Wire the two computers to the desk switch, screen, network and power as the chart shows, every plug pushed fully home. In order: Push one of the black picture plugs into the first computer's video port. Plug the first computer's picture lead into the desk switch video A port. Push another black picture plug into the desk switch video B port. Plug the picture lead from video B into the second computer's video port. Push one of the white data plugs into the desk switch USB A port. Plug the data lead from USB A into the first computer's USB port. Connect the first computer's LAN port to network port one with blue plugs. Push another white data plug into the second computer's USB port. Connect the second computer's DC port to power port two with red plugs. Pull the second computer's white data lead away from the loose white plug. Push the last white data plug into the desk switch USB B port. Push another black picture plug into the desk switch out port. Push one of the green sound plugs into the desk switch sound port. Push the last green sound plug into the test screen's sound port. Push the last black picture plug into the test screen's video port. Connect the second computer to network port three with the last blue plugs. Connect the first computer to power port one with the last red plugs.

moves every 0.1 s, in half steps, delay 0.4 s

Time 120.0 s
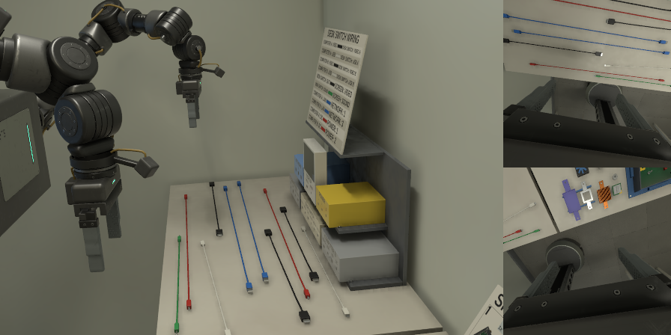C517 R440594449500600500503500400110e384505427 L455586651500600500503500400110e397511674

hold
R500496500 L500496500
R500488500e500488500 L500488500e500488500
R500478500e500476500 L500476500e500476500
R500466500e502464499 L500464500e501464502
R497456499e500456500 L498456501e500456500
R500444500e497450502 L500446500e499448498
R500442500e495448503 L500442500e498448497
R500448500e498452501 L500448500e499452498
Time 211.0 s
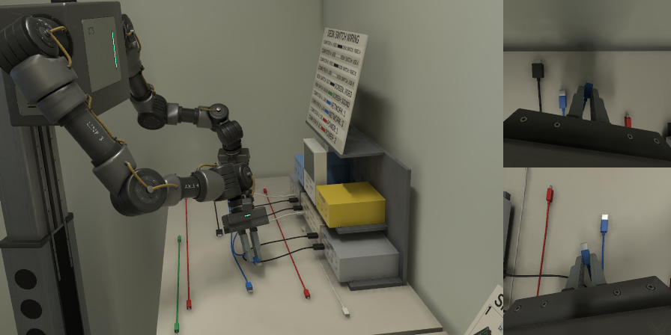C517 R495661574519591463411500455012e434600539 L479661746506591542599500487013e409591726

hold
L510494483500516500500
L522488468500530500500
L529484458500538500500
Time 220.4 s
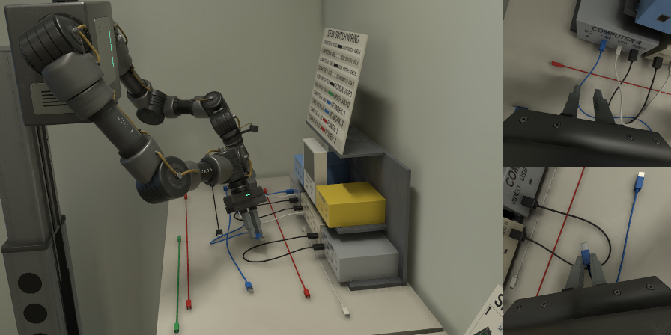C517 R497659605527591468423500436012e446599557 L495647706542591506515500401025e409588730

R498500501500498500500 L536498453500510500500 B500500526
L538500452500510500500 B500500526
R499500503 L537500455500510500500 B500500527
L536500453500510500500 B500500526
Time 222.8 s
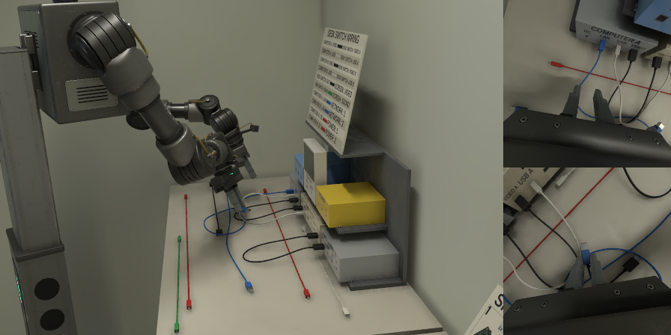C517 R485659656538591482457500410012e458599591 L496647705542591506515500401025e403587714

R502500496 L524498469499508498500 B500500515
R502500496 L523498470500506500500 B500500514
R502500496 L521500471500506500500 B500500513
R502498496500502500500 L521500474502506499500 B500500512
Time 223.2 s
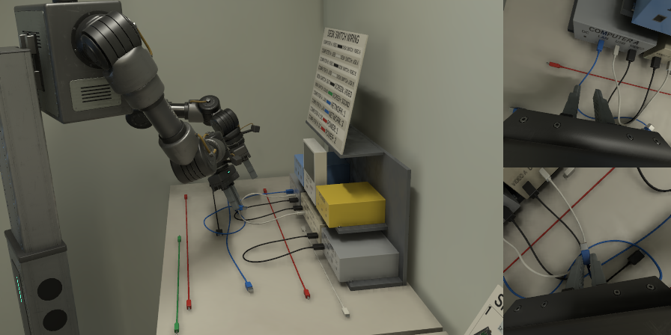C517 R483659661539591484462500408012e459599594 L496647705541591506514500401025e403586711

R501500494 L519500478500506500500 B500500511
R501500494 L517498479500506500500 B500500509
R503500493 L515500480 B500500508
R504500495500502500500 L514500481500504500500 B500500506
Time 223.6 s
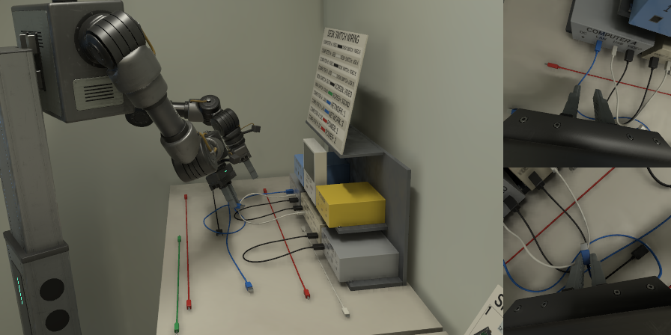C517 R481659665539591485465500406012e459599597 L497647704542591505513500401025e403584710

R504500495 L513500484500504500500 B500500505
R504500495 L510498486 B500500504
L508498490500502500500
R501500494500502500500 L506498491 B500500502
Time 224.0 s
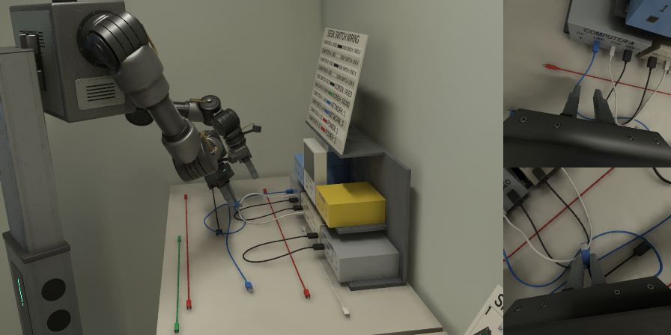C517 R479659667540591486467500406012e459600599 L498647703542591505512500401025e404583708

R501500494 L505500494500502500500
L504502495
R502500496 L504500495
hold
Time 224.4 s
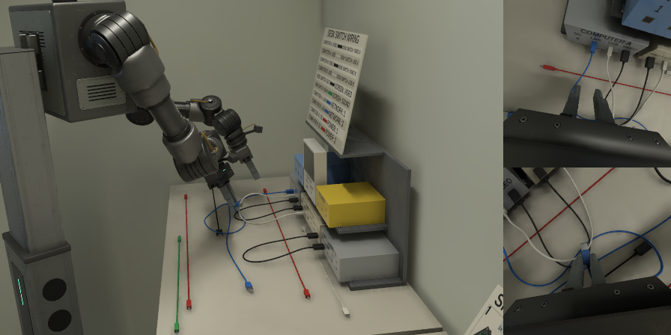C517 R479659667540591486467500406012e460600599 L499647702542591505512500401025e405582707

hold
R500498500
hold
hold
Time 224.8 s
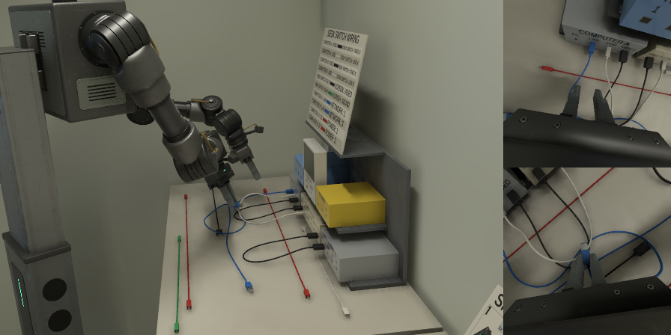C517 R479659666539591486466500406012e460600599 L500647701542591504511500401025e405581706

hold
R489498474500498500500 L497500534
R475498447500496500500 L492500566
R467500428500494500500 L489498590500498500500
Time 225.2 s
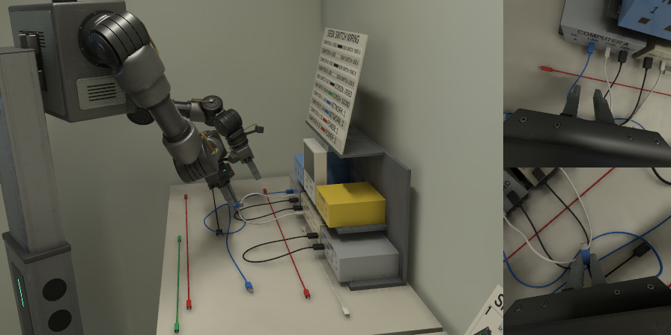C517 R480659666539591486466500406012e460600598 L500647701542591504511500401025e406581706

R465498425500492500500 L489498583
R464498420499492498500 L493498556
R463500418499492498500 L497500524
R462500417498494501500
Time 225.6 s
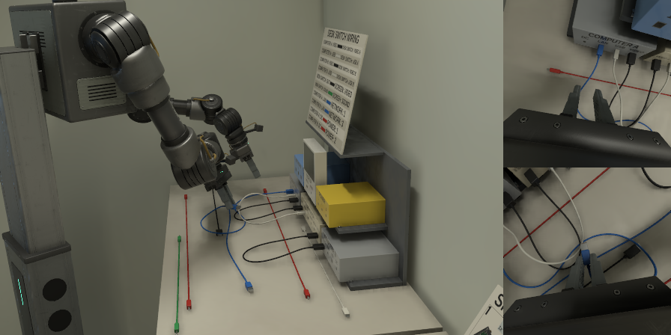C517 R477659660540591487468500405012e459603593 L499647709542591504511500401025e405580708

R462498412498492501500
R459498409500492500500e482510410
R462496410499492498500
R480482422499490498500
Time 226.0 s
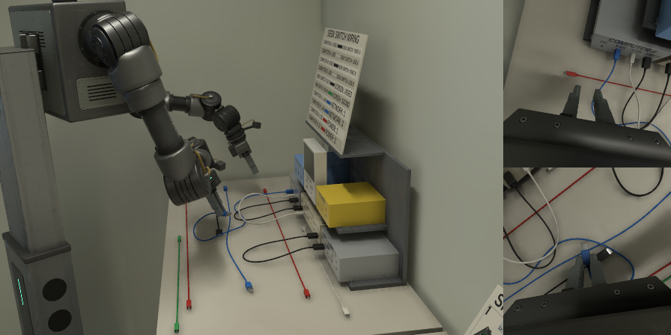C517 R470658644541591489473501404012e456608577 L498647718542591504511500401025e404578713

R507466444498486501500
R542452490498486501500
R568446531500488500500
R581442561499490498500
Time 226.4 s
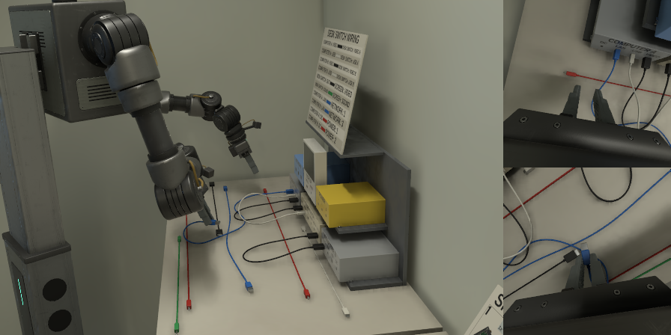C517 R462658627541591491479500402012e453610559 L498647718542591505511500401025e404577713

R583446567499490498500
R583450574500490500500
R581456578502490499500
R576462586502488499500
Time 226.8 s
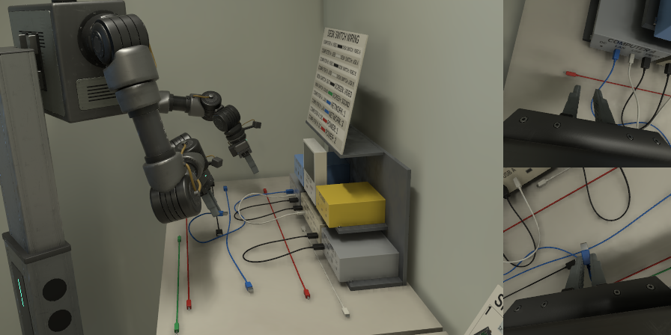C517 R471648626541591495488500401012e452610553 L498647718542591505511500401025e404578713

R571468589502488499500
R571472592502490499500
R569472593502490499500
R566474596500490500500
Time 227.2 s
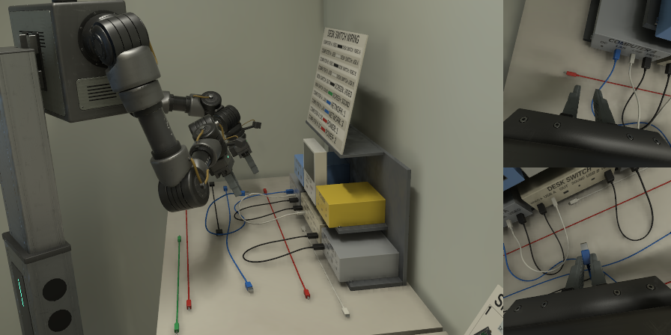C517 R487639641542591498495500400012e455609567 L498647718542591505512500401025e404578713

R560476597500490500500
R548484601502490499500
R535492604502490499500
R531504598502490499500
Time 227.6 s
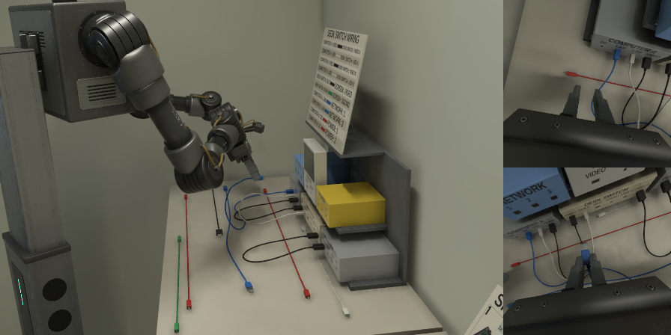C517 R501633659542591501502500400012e463604584 L498647718542591505512500401025e404578713

R536516580502492499500
R543528548
R549534525
R548530506e525470515
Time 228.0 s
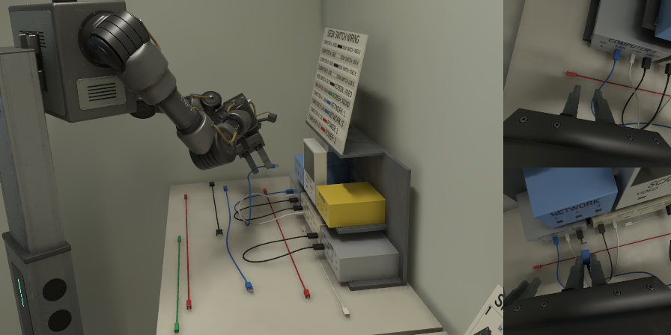C517 R510631679542591503509499400012e471593602 L498647718542591505512500401025e404578713

R542520500
R524508500
R508504502
hold
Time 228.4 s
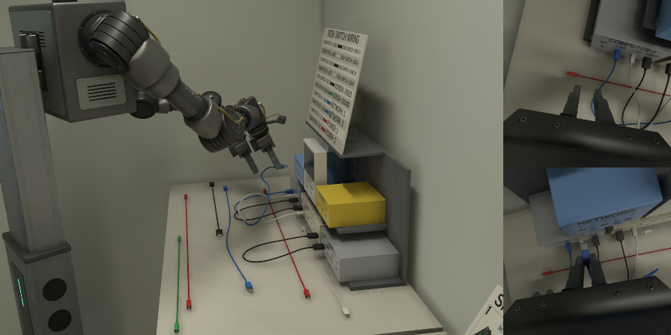C517 R518636689542591504511500401012e476584611 L498647718542591505512500401025e404578713

hold
hold
hold
R499502498
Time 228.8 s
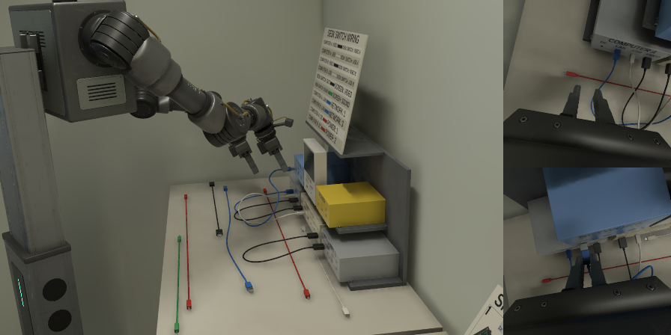C517 R523638689542591505511500401012e479580613 L498647718542591505511500401025e404577713

R499504498
R502504499
R504502499
R510500500
R516500501
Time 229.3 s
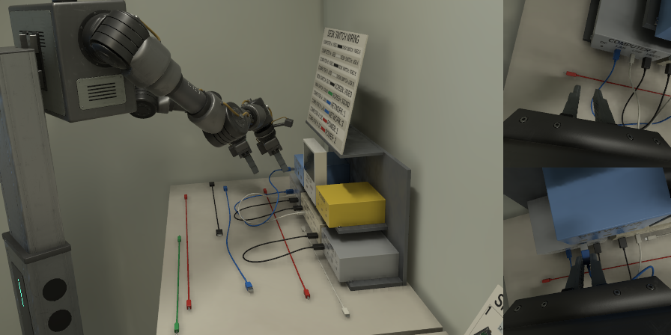C517 R523638689542591505511500401012e479580613 L498647718542591505511500401025e404577713

R521498502
R524498503500500500500
R528500502
R530500501
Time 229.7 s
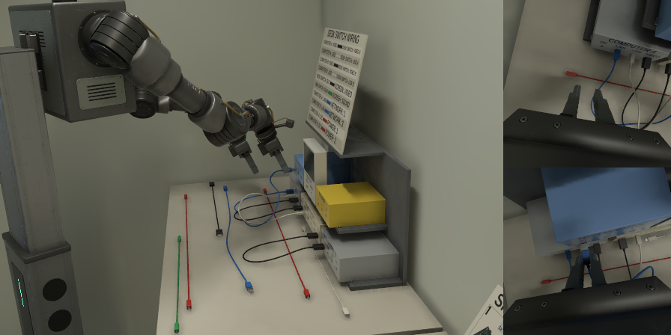C517 R524639689542591505511500401012e480580613 L498647718542591505511500401025e404577713

R528500502
hold
R514500503
R508500502
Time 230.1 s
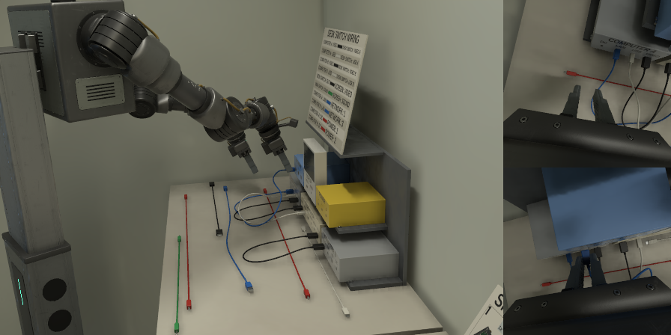C517 R526639689541591505512500401012e480577615 L497647718542591505512500401025e404577713

R507500500
hold
hold
hold
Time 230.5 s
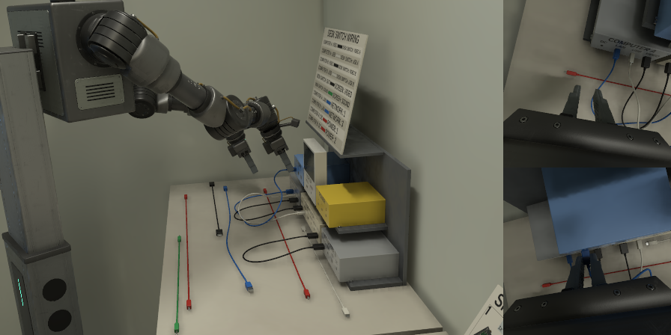C517 R527639689541591504512500401012e481576616 L497647718542591505512500401025e404577713

R507500500501500497512
R504500499
hold
R503500501
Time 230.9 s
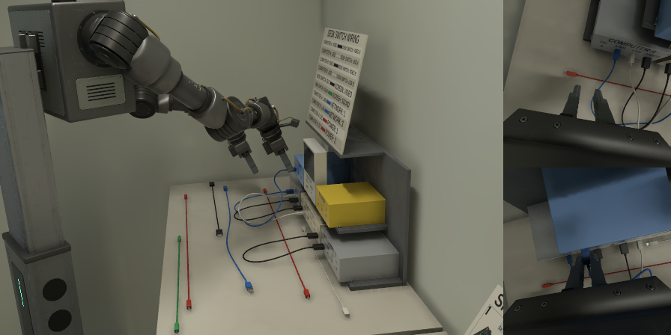C517 R527639689541591505512500401012e481577615 L497647718542591505511500401025e404577713

R500500500500500500500
R494496499
R478484496
R459470494
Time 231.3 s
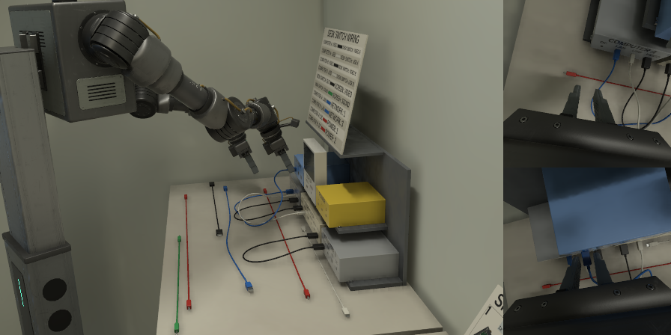C517 R528639689542591505512500401024e481577615 L498647718542591505511500401025e404577713

R444458490
R439454479500502500505
R451464446500504500500
R469480412500508500500
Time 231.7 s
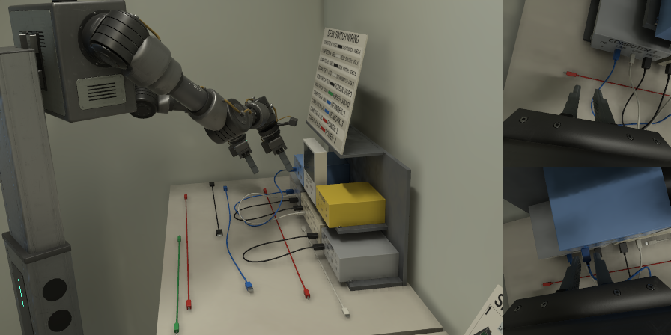C517 R525637689542591505512500401024e481578614 L498647718542591505511500401025e404577713

R484494389499510498500
R493500381499510498500
R497504379497510499500
R497506376498512501500e459550419
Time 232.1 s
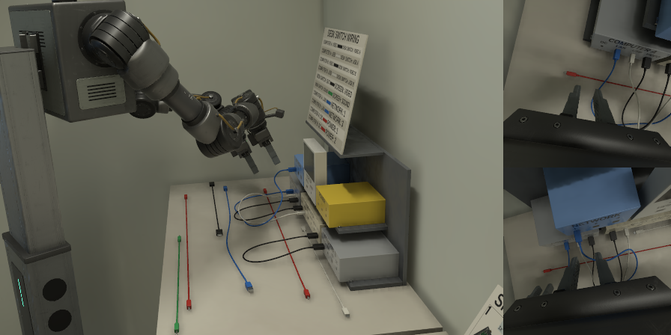C517 R515629682542591505510501401029e475587608 L498647718542591504511500401025e404577713

R501510378499516498500e462542420
R510516377499520498500e469532417
R521522379499524498500
R529528380499526498500
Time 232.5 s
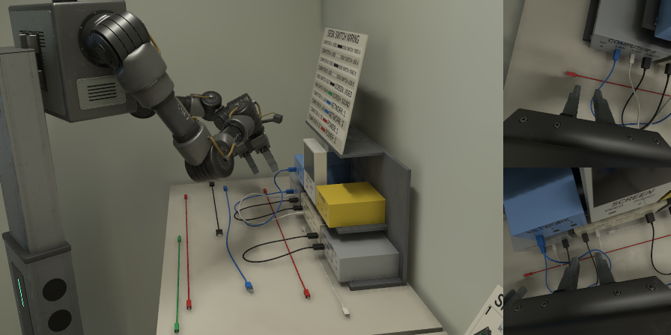C517 R513629659543590502504501400029e469599591 L498647718542591505511500401025e404577713

R532532381498530497500
R532534384498530497495
R532532388499530498500
R532532388499528498500
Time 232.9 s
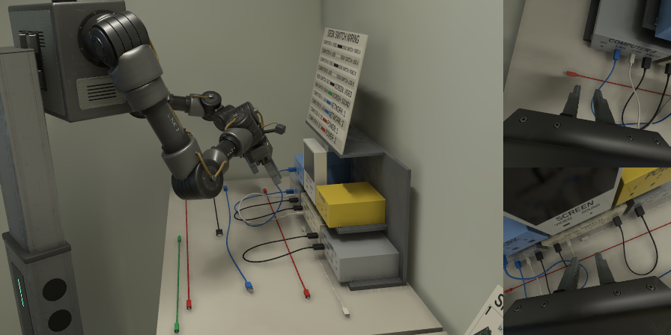C517 R516632636544590497490501400029e463606575 L498647718542591505511500401025e404577713

R531530386499528498500
R531530389499528498500
R531530389499530498500
R532532391498528497500
